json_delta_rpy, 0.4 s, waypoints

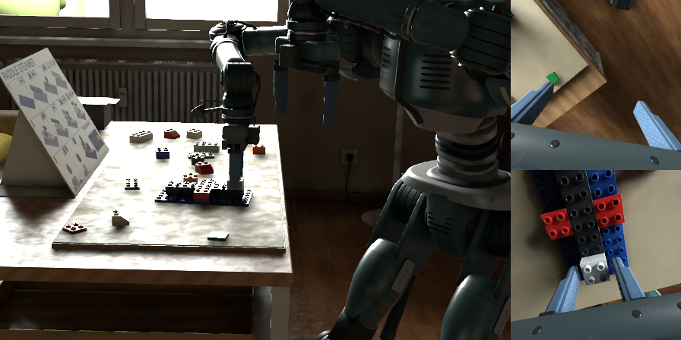R 358 -249 56, 1 0 -100, -69 -73 0, 45. L 445 57 255, 0 0 -100, 0 100 0, 110. Base. Camera 1360 1111 520, -59 -77 -25, -79 61 2

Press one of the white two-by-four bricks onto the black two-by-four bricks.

{"right": {"position": {"x": -0.6, "y": -0.8, "z": 15.6}, "rotation": {"roll": 0.2, "pitch": 0.0, "yaw": 0.1}}, "left": {"position": {"x": -0.1, "y": 0.0, "z": -0.3}}, "base": {"forward": -0.2, "left": -0.1, "turn_left": 0.0}}
